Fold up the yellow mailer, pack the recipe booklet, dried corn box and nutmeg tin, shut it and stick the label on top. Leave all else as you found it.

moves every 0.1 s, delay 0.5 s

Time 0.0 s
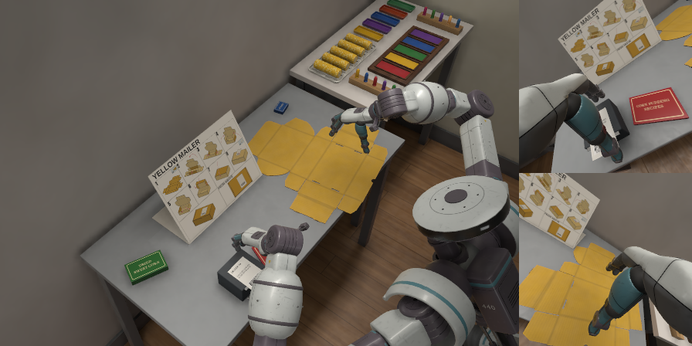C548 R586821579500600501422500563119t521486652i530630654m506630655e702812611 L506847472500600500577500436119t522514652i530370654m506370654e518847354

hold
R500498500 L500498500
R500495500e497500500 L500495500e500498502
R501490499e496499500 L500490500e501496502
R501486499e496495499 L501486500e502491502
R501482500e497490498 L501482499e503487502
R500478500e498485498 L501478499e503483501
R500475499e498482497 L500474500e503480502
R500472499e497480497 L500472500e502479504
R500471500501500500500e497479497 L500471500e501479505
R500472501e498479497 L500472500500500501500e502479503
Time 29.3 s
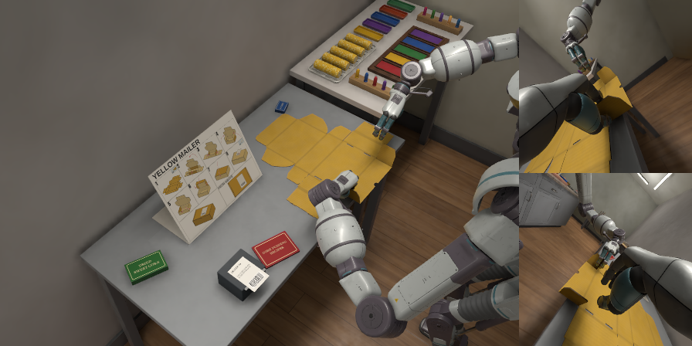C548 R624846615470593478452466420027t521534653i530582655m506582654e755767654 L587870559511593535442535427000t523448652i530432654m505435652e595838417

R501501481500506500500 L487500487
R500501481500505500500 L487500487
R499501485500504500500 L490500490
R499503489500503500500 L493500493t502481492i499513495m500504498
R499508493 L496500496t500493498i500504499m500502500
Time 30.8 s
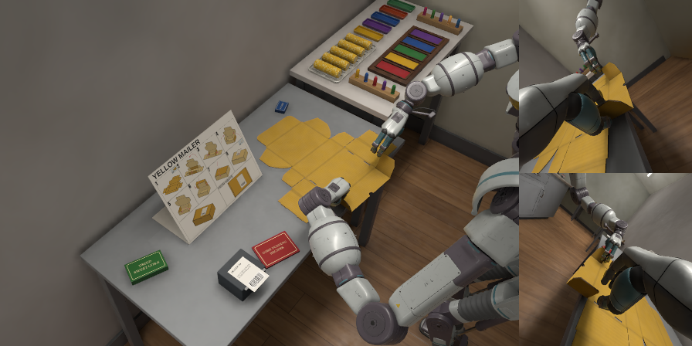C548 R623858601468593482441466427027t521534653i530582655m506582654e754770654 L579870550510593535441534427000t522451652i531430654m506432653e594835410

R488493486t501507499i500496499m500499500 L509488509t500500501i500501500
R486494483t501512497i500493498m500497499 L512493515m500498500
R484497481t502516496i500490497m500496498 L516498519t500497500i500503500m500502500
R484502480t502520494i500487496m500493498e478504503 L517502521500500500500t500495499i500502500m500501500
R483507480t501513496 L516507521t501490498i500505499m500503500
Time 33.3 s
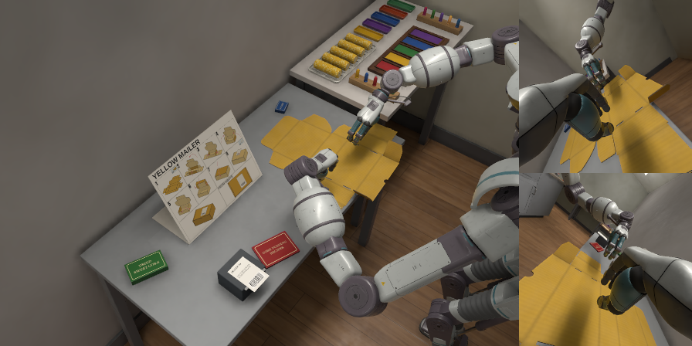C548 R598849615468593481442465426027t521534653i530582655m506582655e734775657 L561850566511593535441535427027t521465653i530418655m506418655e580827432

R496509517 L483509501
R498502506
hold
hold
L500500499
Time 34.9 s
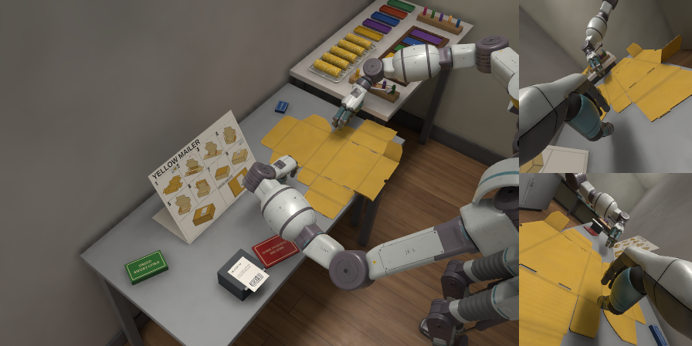C548 R589861643468593482441466426027t521534653i530582655m506582655e723782656 L531861568510593535441534426027t521465653i530418655m506418655e576823446

L550495528492497504500i500496500e499499507
L551498528492498504500
L558504531492499504500
L563510533492500504500
L561514532493500504500
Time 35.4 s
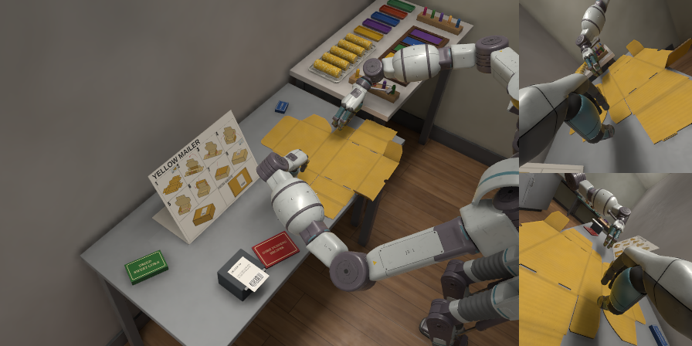C548 R589860643468593482441466426027t521534653i530582655m506582655e723782656 L546859576504597525444523420042t521473653i530411655m506410655e576824446

L550516527494500503500
L532519516496500502500
L514520506
L502521500
L500521499
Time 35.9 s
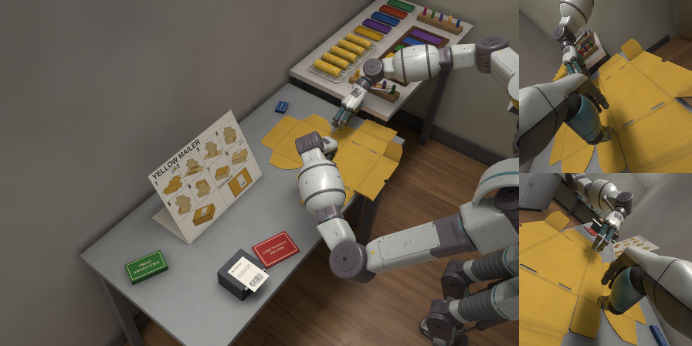C548 R589861643468593482441466426027t521534653i530582655m506582655e723782656 L572861590497599512445509417045t521475653i530409655m506409655e577825454

L500514500
L499508500
L496508499500501500500
L492508497
L485507493501502499500
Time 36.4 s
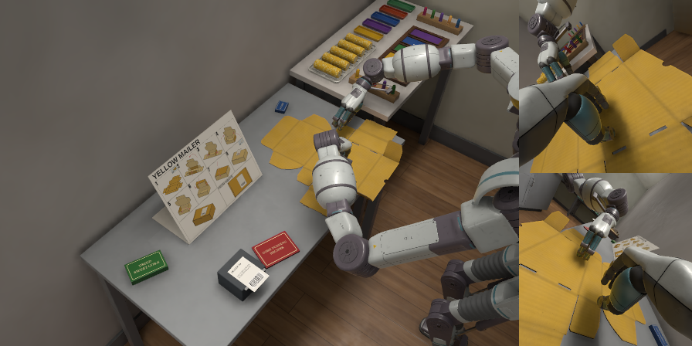C548 R589860643468593482441466426027t521534653i530582655m506582655e723782656 L583872596495600507445503417045t521475653i530409655m506409655e582830461

L479507490501502499500
L476507489501503499500i500502500
L477507489t497507501
L476507488500503500500t496509502
L476507488500503500500t496511502
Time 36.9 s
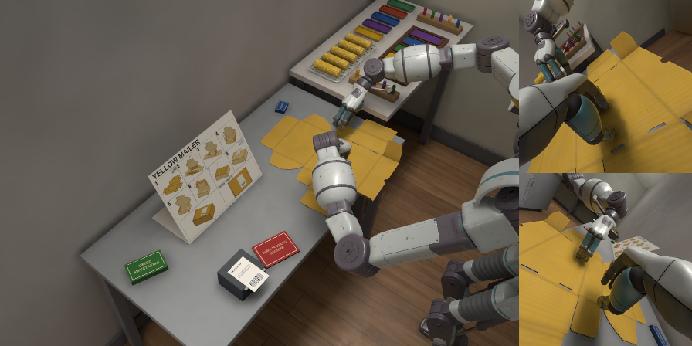C548 R590861643468593482441466427027t521534653i530582655m506582655e723782656 L581872595494600507443502418042t524471653i530408655m506409655e581829461

L478507489t496511502
L482507491500502500500i500502499
L488507494t498511501
L493507496t498512501
L496507498t499513501i500499500
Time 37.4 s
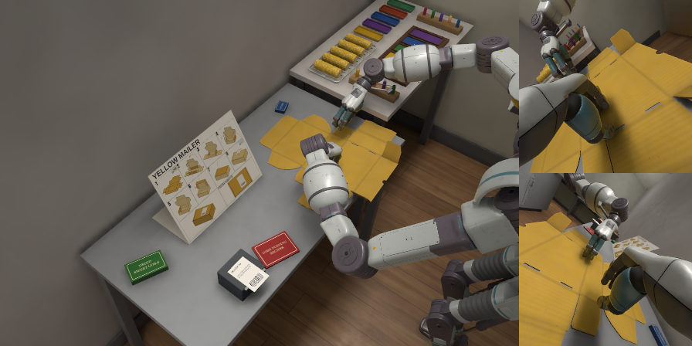C548 R590860643468593482441466426027t521534653i530582655m506582655e723782656 L571872590495600508440503420040t522470653i530409655m506409655e579827459

Lt499513501
Lt499513501
Lt499513501
Li500499501
Lt500513502
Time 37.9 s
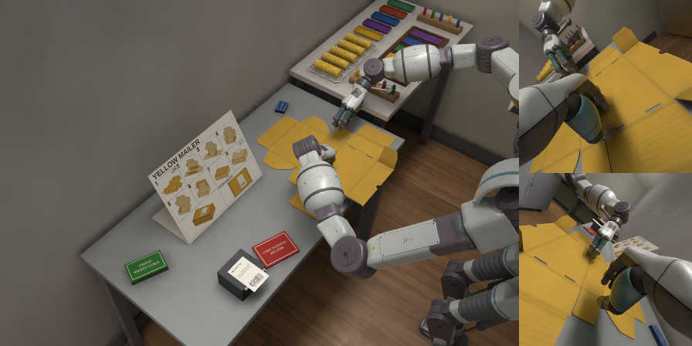C548 R590860643468593482441466426027t521534653i530582655m506582655e723782656 L567872588495600508438503421040t520471653i530411654m506409655e578826458

L496509497
L495511497t501513501
L493512496
L490512494i500499500e499500495
L485512492t501514501
L481512491i499499500
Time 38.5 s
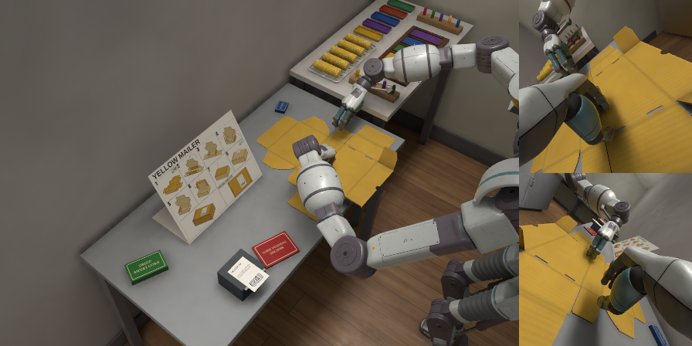C548 R589860643468593482441466426027t521534653i530582655m506582655e723782656 L567872588495600508438503421043t520474653i530411654m506409655e578826458

L480512490t500515501
L479512490
L481512491
L485512493
L490512494t499515501
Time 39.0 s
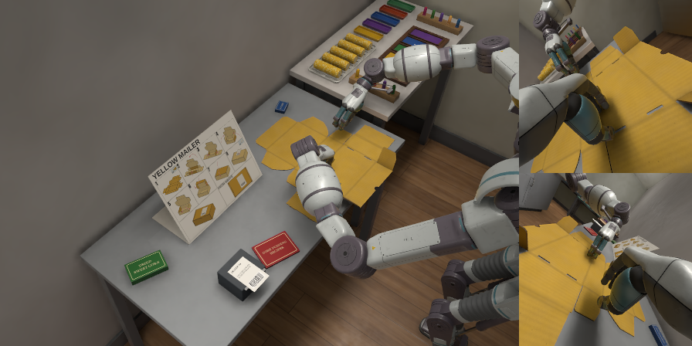C548 R590860643468593482441466426027t521534653i530582655m506582655e723782656 L564872587495600508438503421044t522473653i530410655m506409655e577824457

hold
hold
R490509504500499500500 Lt499516502
R484517507500498500500 L496513497t498516502
R485524505
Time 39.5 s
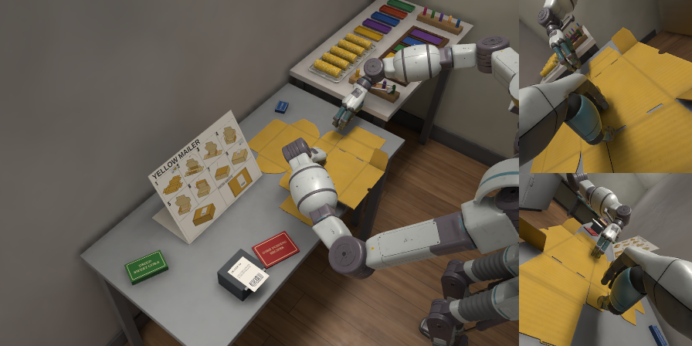C548 R590860643468593482441466426027t521534653i530582655m506582655e723782656 L557872584495600507438503421044t522474653i529410655m506409655e576823456

R492524502500499499500 L497514497i501499500
R496520499 L497515497i501500500
R496513497e495503499 L497515497t498516501
R493506494
R492505493
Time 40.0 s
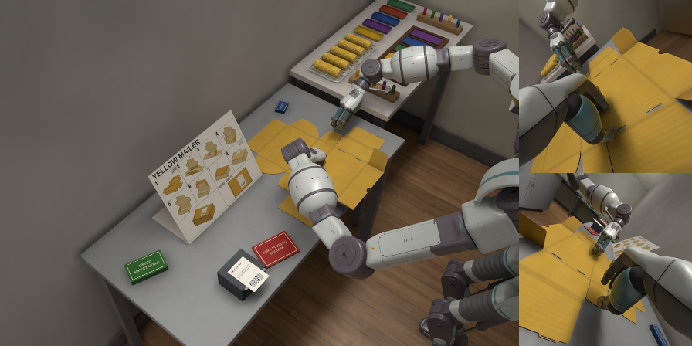C548 R587863644468593482443465426027t521534653i530582655m506582655e719785655 L557872583495600508439503421044t522474653i529409655m506409655e576823456

R492504493
R494504495
Lt498515500
Rt501500501
Rt501500501
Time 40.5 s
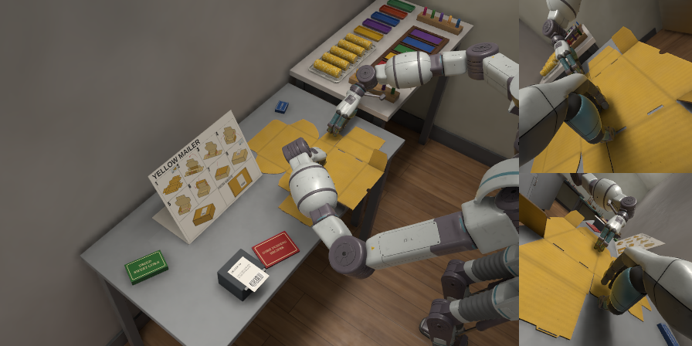C548 R585870643468593482443466425026t521535653i530582655m506582655e715788654 L557872584494600507439502421045t521475654i530410655m506409655e576823456

hold
R497505499
R497503499 Lt499509500m500501499
R497501499 Lt500499500i500502500m500502499
R497499499t501501500 Lt501493499i500505499m500503499
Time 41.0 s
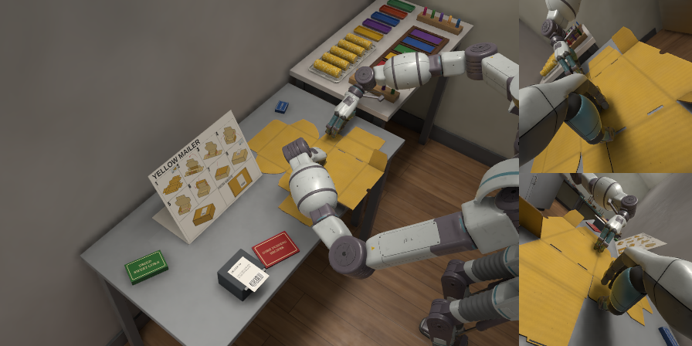C548 R583870641469593482443466425027t521534653i530582655m506582655e714788654 L557872584494600507439502421046t521476653i530410654m506409655e576823456

R496496498 Lt501492499i500506499
R496493498t501504499
R496491498
R496489498t501507498 Lt500496500i500505500
R494486496t501508498 Lt500498500i500504500
